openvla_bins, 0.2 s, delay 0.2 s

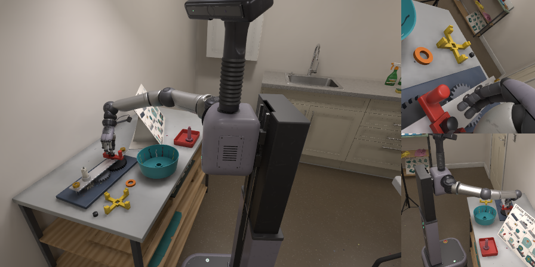R -426 80 1054, -3 88 48, -2 47 -88, 26, tips 13 20 104, 20 58 106, 5 59 105, -8 34 56. Base. Camera 688, 3 -88 -47

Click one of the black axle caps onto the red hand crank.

128 137 133 128 128 128 67 128 131 128 128 123 127 127 125 128 128 128 128 128 128 128
